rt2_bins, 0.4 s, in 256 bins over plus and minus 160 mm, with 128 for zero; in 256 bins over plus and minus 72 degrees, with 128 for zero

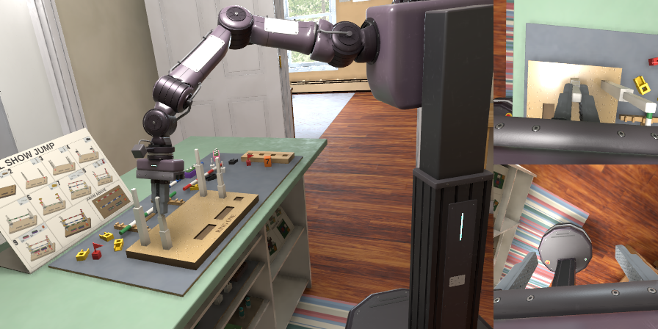R 420 -136 1099, 0 0 -100, 0 -100 0, 110. L -129 769 959, -25 16 -95, 55 84 0, 9. Base. Camera -1061 644 1379, 93 -10 -34, -15 -98 -11

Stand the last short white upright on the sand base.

0 128 128 128 128 128 128 0 128 128 120 128 128 128 254 128 128 128
